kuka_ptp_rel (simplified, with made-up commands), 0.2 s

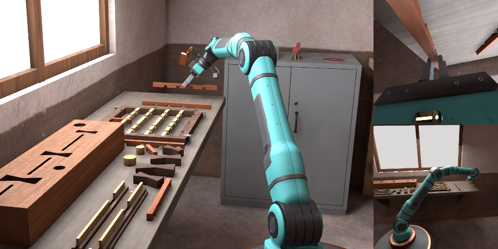R joints 77 37 61 40 68 -78, 416 -953 67, 63 -12 -77, 18 98 0, 13. Camera 369 1407 546, 2 -96 -28, -100 -2 1

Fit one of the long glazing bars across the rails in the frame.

PTP_REL {A1 -1.28, A2 -4.61, A3 6.61, A4 0.36, A5 -2.32, A6 -0.32}
GRIP(0.0)
